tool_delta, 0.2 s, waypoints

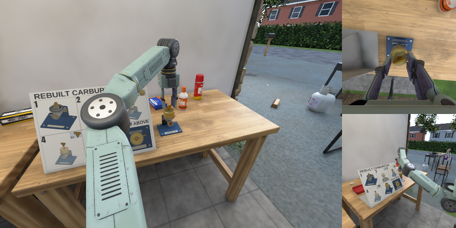R -10 298 583, 0 100 0, 92 0 39, 39. Base. Head -21 31. Camera 451, 0 52 85, 100 0 0

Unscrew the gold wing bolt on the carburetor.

R500501501500500552500
